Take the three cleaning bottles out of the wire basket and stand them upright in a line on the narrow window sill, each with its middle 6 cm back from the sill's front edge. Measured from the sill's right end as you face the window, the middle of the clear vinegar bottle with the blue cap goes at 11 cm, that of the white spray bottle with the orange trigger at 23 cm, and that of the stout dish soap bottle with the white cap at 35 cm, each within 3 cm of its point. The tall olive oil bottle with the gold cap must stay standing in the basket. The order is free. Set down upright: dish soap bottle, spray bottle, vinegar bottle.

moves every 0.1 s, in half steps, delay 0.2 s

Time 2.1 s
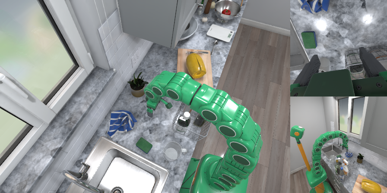C560 R508730360500600500545500589094e560644321

hold
R500500500501502502500
R501500497502506504500
R504500494502512505500
R509500492506518508500
R510500489507524512500
R510496489511530515500
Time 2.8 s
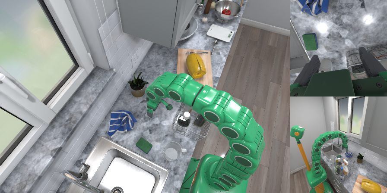C560 R509731359497600502552500585094e563643319

R514498487511532515500
R512498488513532514494
R512496488515532513500
R514498487515532513489
R515496489515532513500
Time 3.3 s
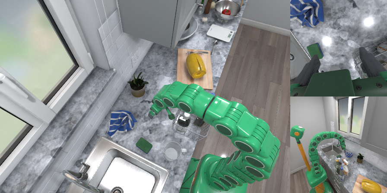C560 R512731356486598516575499567088e570641304

R517496488516532511494
R517498488517530510500
R517500490517530510500
R516500491514524507500e497512444
Re509500490
